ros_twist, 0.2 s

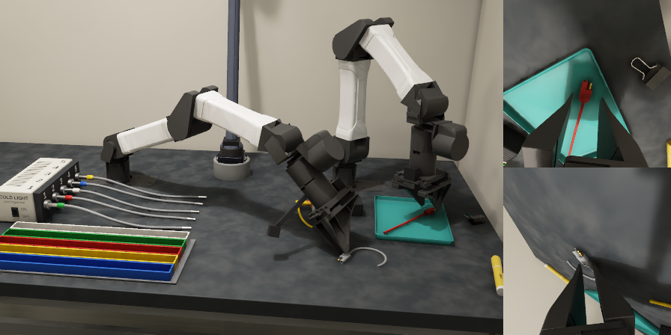R 434 261 18, 26 64 -72, -70 -39 -60, 17. L 230 484 30, 1 4 -100, 72 69 4, 40. Camera 1440 141 575, -93 -6 -36, -6 100 0

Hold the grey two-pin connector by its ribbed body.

right_twist: {linear: {x: -0.068, y: -0.044, z: 0.028}, angular: {x: -0.04, y: 0.04, z: 0.01}}
right_gripper: {position: 0.037}
left_twist: {linear: {x: 0.001, y: 0.001, z: 0.150}, angular: {x: 0.01, y: -0.01, z: 0.00}}
left_gripper: {position: 0.040}
